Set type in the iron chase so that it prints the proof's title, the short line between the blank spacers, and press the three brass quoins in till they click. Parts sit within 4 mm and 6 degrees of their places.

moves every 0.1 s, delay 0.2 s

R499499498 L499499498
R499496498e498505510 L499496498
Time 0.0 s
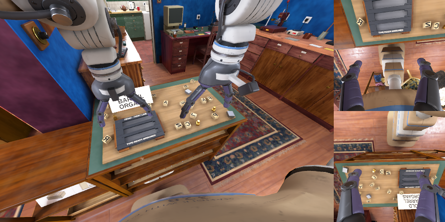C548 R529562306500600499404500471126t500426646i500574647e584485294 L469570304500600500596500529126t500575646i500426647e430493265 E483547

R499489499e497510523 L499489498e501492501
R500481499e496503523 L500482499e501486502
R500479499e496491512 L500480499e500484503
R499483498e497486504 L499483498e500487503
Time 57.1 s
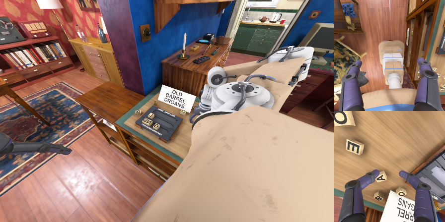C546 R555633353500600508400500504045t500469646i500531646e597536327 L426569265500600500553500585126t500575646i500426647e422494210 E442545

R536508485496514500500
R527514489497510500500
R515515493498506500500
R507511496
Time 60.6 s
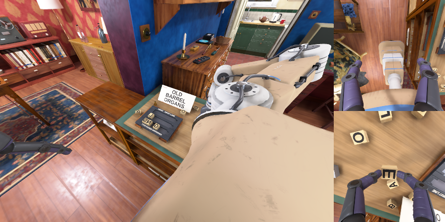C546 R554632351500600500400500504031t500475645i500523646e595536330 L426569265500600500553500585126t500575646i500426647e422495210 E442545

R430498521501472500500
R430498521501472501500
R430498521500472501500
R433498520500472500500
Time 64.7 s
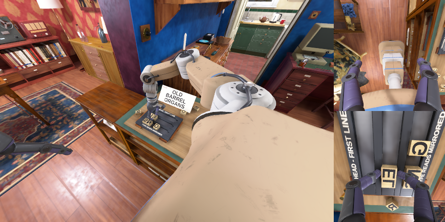C546 R479643376500600500448500415036t500472645i500525645e524547359 L427570265500600500553500585126t500575646i500426647e423494210 E442545

R530479496500506500500t500498501i500502501
R542487496500509500500
R555494495500512500500
R565497494500514500500i500501500
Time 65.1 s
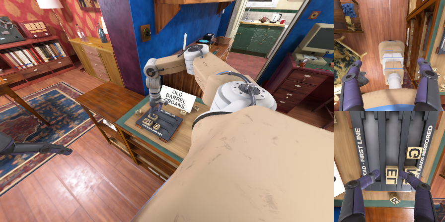C546 R486635375500600500443500418043t500470646i500530646e533543361 L427570265500600500553500585126t500575646i500426647e423494210 E442545

R572499494500515500500
R575499493499516499500
R577499492499517499500
R574499493500517500500e556501468
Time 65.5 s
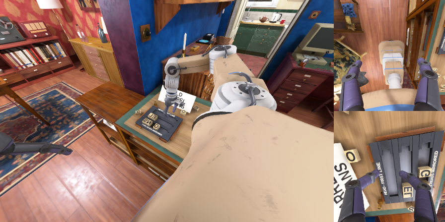C546 R511633374499600501429500430045t500469646i500530646e558543357 L426570265500600500553500585126t500575646i500426647e422494210 E442545

R564499494500514500500
R555501494500512500500
R541506496500509499500e520491482
R529512498500507499500
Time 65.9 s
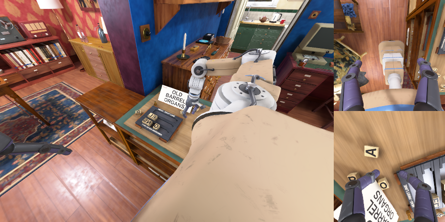C546 R541634371499600501415500448045t500469646i500531646e582543344 L426569265500600500553500585126t500575646i500426647e422495210 E442545

R517513499
R508511498
R503505498
hold
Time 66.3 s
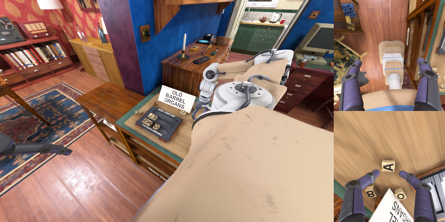C546 R554639370500600500410500457045t500469646i500531646e588541339 L426570265500600500553500585126t500575646i500426647e421495210 E442545

hold
R500498499
R500499499t500501500i500499500
R499505499t500505499i500494499
R499511498t500501500i500499500
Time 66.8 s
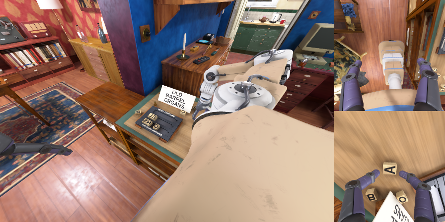C546 R555640370500600500410500457045t500469646i500531646e588541339 L426570265500600500553500585126t500575646i500426647e421495210 E442545

R500512498
R501509498t500504500i500496500
R500505499t500505500i500496500
Rt500505500i500496500
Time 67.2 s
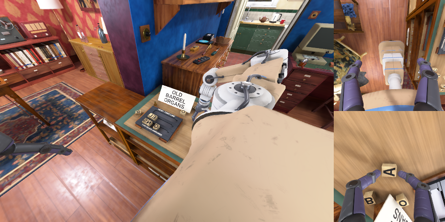C546 R554644370500600500410500457041t500471646i500529646e586542340 L426570265500600500553500585126t500575646i500426647e422495210 E442545

R500499499t500500501i500496500
Rt500504499i500494499
Rt500510497i500487497
Rt500514495i500482494
R500498498
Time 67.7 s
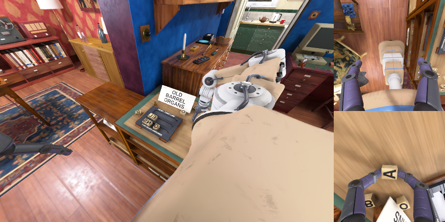C546 R554646370500600500410500457033t500475647i500525646e586542341 L426570265500600500553500585126t500575646i500426647e422495210 E442545

R500493498t500514496i500481494
R499485499500499500500
R495475498500498500500
R488469497500497500500
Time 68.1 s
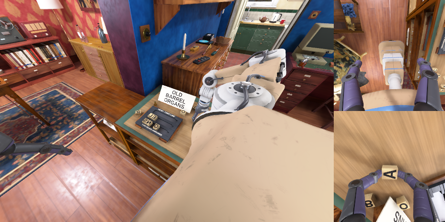C546 R554645370500600500410500457031t500477646i500524646e586542341 L426570265500600500553500585126t500575646i500426647e422495210 E442545

R476473495500495500500
R463481494500493500500
R449490492500490500500
R437495490500487500500
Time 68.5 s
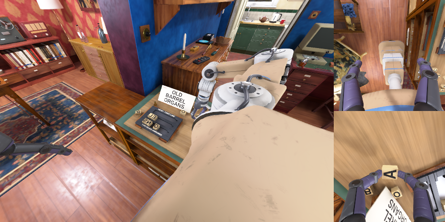C546 R549635370500600501412500453031t500477646i500524646e586540340 L426570265500600500553500585126t500575646i500426647e421495210 E442545

R426498488500484500500
R421499488499483500500
R419498487499483500500
R422498487500484501500e428505519
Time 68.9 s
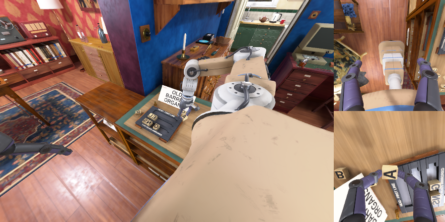C546 R524633366500600501421501438031t500477646i500524646e571543352 L426570265500600500553500585126t500575646i500426647e422495210 E442545

R431498488500485501500e433497511
R442499490500487501500e439491505
R457503493501491501500e454494500
R469507495501494501500
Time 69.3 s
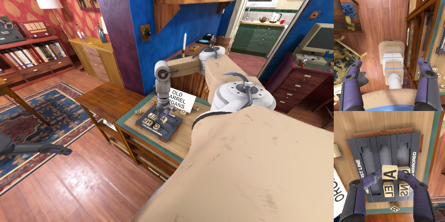C546 R493633362500600500438500422031t500477646i500524646e542544360 L426570265500600500553500585126t500575646i500426647e422494210 E442545

R483510496500496500500
R493508498500498500500
R498504498
R500500498
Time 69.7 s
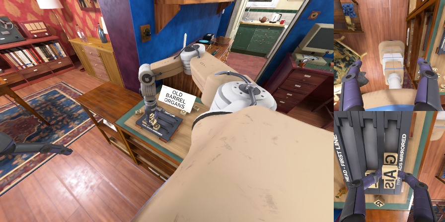C546 R479636360500600500446500416031t500477646i500524646e527543360 L427570265500600500553500585126t500575646i500426647e423495210 E442545

hold
hold
R501503500
R501508500
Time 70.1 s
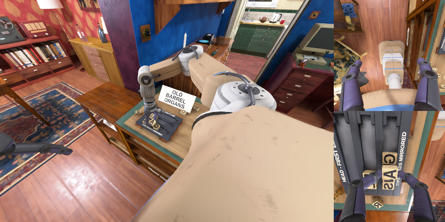C546 R478638360500600500447500415031t500477646i500524646e526544360 L427570265500600500553500585126t500575646i500426647e422495210 E442545

R501511499
R500510499
R500508499
R499505499
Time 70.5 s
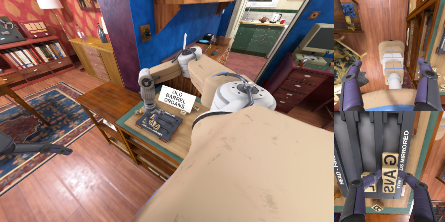C546 R478641360500600500447500415031t500477646i500524646e525546360 L426570265500600500553500585126t500575646i500426647e422495210 E442545

R499502499
R500500499
hold
hold
Rt500507498i500490497
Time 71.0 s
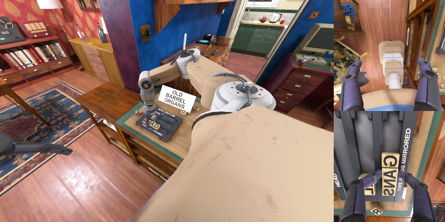C546 R478644361500600500447500415031t500477646i500524646e524547360 L426570265500600500553500585126t500575646i500426647e422495210 E442545

R500500499t500499500i500499500
Rt500498500i500502500
Rt500496500i500504500
R500499499t500496500i500504500
R501497498
R501492498i500503500
R503486498i500500501
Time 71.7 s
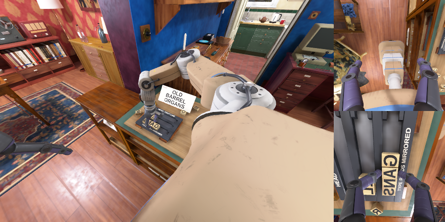C546 R478644361500600500447500415038t500473646i500527646e524547360 L426570265500600500553500585126t500575646i500426647e422495210 E442545

R509478499500501500500t500506499i500492499
R518473499500502500500t500501500i500498500
R531478500500503500500t500505499i500493498
R543487502500503500500t500497501i500502501
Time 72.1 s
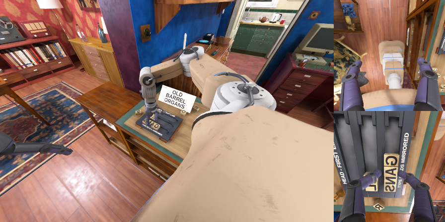C546 R480638361500600500446500416034t500475645i500525646e527545360 L427570265500600500553500585126t500575646i500426647e423495210 E442545

R556494505500504500500
R565497508500505500500
R571499514500506499500t500499500
R572499519500506499500
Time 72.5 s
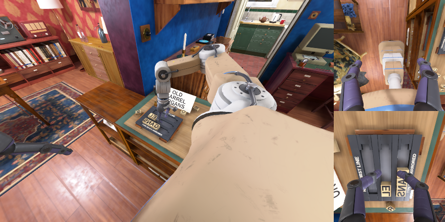C546 R499633362499600500442500419036t500473646i500526647e545543360 L427570265500600500553500585126t500575646i500426647e422495210 E442545

R568498527500506499500
R565498535500506500500
R561499542500506499500e523502486
R556499546501505499500e509502494
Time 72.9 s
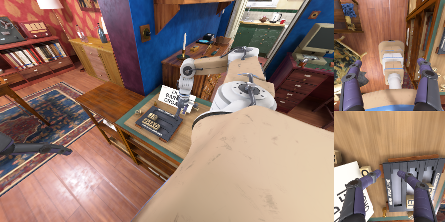C546 R528633372500600500435500424037t500472646i500527647e570543352 L426570265500600500553500585126t500575646i500426647e422495210 E442545

R548499545501505499500e498502501
R538500540501504500500
R528508532501503499500
R520514524501503499500
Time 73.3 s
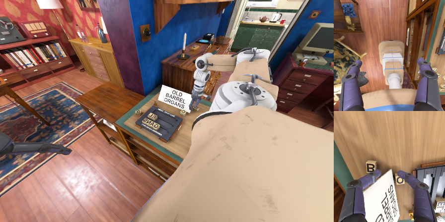C546 R549633390499600499429499429038t500472646i500527647e576543348 L426569265500600500553500585126t500575646i500426647e422494210 E442545

R511514514
R505511506
hold
hold
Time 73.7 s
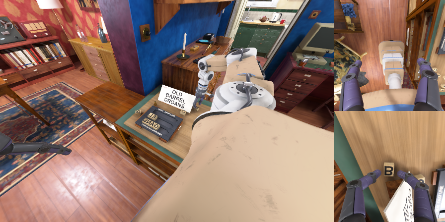C546 R557639399500600499427499431038t500472646i500527647e570544352 L426569265500600500553500585126t500575646i500426647e422494209 E442545

hold
hold
hold
R499499499
hold
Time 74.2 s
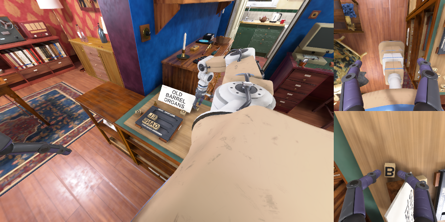C546 R557640399500600500427500431038t500472646i500527647e569544352 L426569265500600500553500585126t500575646i500426647e422494210 E442545

R499498498
hold
R500498498
R500499498t500501500i500498500
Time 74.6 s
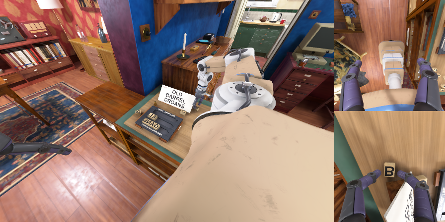C546 R557640400500600500427500431038t500472646i500527647e569544352 L426569265500600500553500585126t500575646i500426647e422494210 E442545

R500505497t500502500i500499500
R500510497
R501511497
R501508498t500505500i500495500
R501505498t500505500
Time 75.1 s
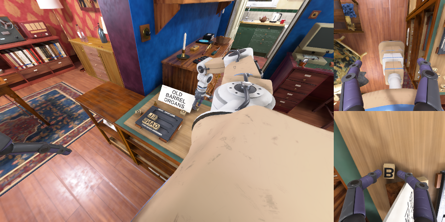C546 R557642399500600500427500431035t500474646i500526647e568545353 L426569265500600500553500585126t500575646i500426647e422494210 E442545

Rt500505500i500494500
R500499498t500505500i500494500
Rt500503499i500495498
Rt500508497i500488496
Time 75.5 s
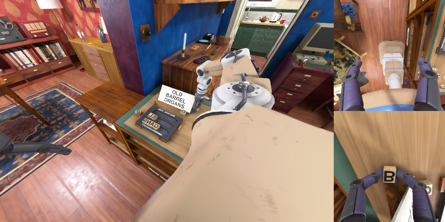C546 R557646399500600500427500431026t500479646i500522647e567545353 L426569265500600500553500585126t500575646i500426647e422494210 E442545

Rt500512495i500482493
Rt500513495i500481493
Rt500514495i500480492
Rt500513495
R501497498
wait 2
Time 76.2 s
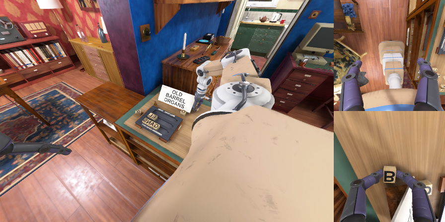C546 R557646399500600500427500431023t500480646i500520646e567545353 L426569265500600500553500585126t500575646i500426647e422494210 E442545

hold
R500492498
R500484497
R500471491500503500500
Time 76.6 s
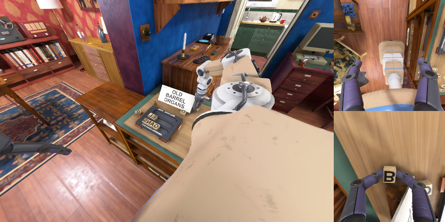C546 R557645399500600500427500431023t500480646i500520646e568545353 L426569265500600500553500585126t500575646i500426647e422494210 E442545

R499460482500506500500
R497456465500512500500
R495457450500518500500
R491468437500525500500e534487471 Le502500503
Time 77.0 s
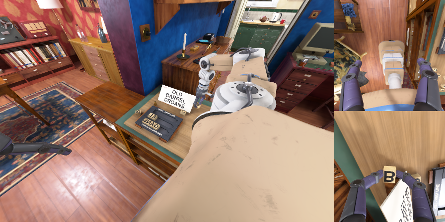C546 R557633394500600501423500436023t500480646i500520646e574543349 L426569265500600499553500585126t500575646i500426647e422494209 E442545

R484480429499531500500e526478475
R470494429498537500500e510481490
R456505440498540501500
R439514459498541502500
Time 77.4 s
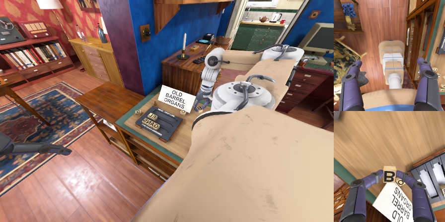C546 R551622370501600502405502468023t500480646i500520646e589538337 L426570265500600499553500585126t500575646i500426647e422495210 E442545

R428517478498540502500
R425518493498535501500
R430517502499529501500
R444517505500523501500
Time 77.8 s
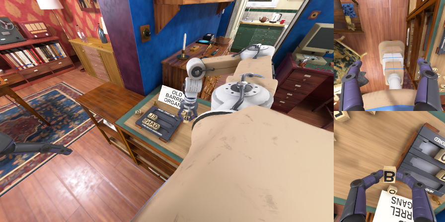C546 R526629356501600501403501524023t500480646i500520646e577540348 L426570265500600500553500585126t500575646i500426647e422495210 E442545

R459516505500517501500
R477511503500510501500
R490506501
hold
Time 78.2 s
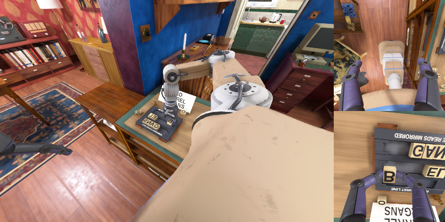C546 R505636359501600500414501552023t500480646i500520646e555547358 L426570265500600500553500585126t500575646i500426647e422495210 E442545

R500500499
hold
hold
R500504498
R501509498
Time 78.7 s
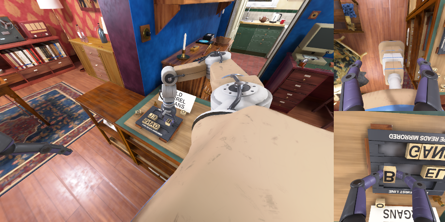C546 R503638359500600500415500553023t500480646i500520646e552548359 L426570265500600500553500585126t500575646i500426647e422495210 E442545

R501511499
R501509499
R501505499
R501502500
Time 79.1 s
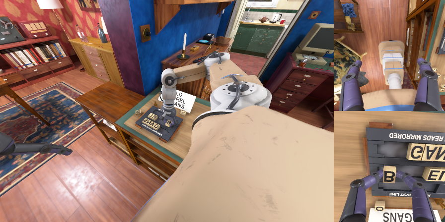C546 R503641359500600500415500553023t500480646i500520646e551550359 L426570265500600500553500585126t500575646i500426647e422495210 E442545

R500500499
R500501497
R501502497
R502501498
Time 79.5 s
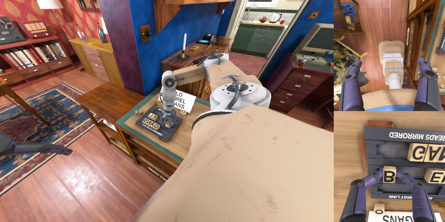C546 R503643359500600500415500553023t500480646i500520646e551550359 L426570265500600500553500585126t500575646i500426647e422495210 E442545

R502499499
hold
hold
hold
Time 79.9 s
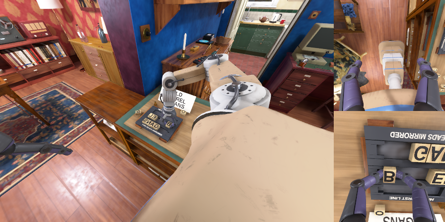C546 R504644359500600500415500553023t500480646i500520646e551551358 L426570265500600500553500585126t500575646i500426647e422495210 E442545

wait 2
R500499499t500507498i500490497
Rt500499500i500499500
Rt500498500i500502500
Rt500496500i500504500
hold
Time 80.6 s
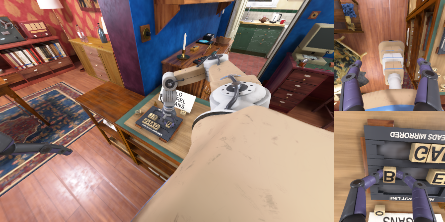C546 R504644359500600500415500553025t500479646i500521647e551551358 L426570265500600500553500585126t500575646i500426647e422495210 E442545

R501496498
R501491498t500499500
R502486498t500494500i500505500
R508478498t500493500i500506500
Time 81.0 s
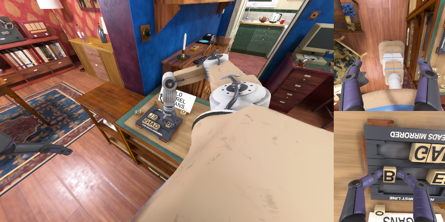C546 R504644359500600500415500553032t500475646i500524647e552550358 L426570265500600500553500585126t500575646i500426647e422495210 E442545

R516473498500499500500t500495500
R529477497500497500500i500503500
R541487497500496499500
R554494497500495499500
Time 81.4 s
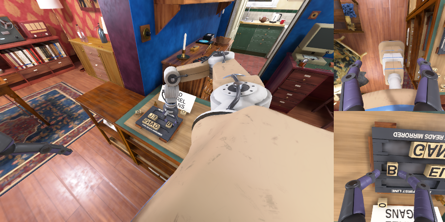C546 R508635359500600500414500552044t500469646i500530647e560546357 L426570265500600500553500585126t500575646i500426647e422495210 E442545

R563498496500494500500
R571498495500494500500e555482464
R574498495500493500500e552483457
R574499495500493500500e545484454
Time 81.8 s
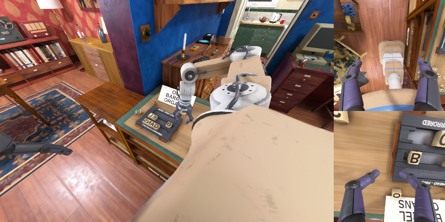C546 R527633358500600500411500546045t500469646i500531647e575541349 L426570265500600500553500585126t500575646i500426647e422495210 E442545

R575499496500493499500
R574498496500493499500
R576498496500493500500
R574498495500493500500e516489466
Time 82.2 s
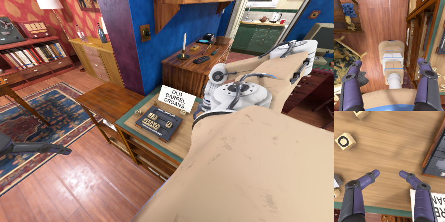C546 R558633356500600500407500538045t500469646i500531647e594533331 L426569265500600500553500585126t500575646i500426647e422494210 E442545

R572499495500493500500e512493472
R564499496501493499500e507496482
R554501497501494499500e504499490
R540507498500496499500
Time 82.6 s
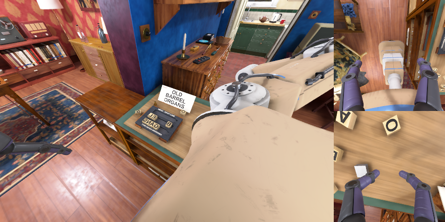C546 R588633355500600500404500529045t500469646i500531647e602527315 L426570265500600500553500585126t500575646i500426647e422495210 E442545

R529514498500498499500
R516515498
R507511498501499500500
R502505499
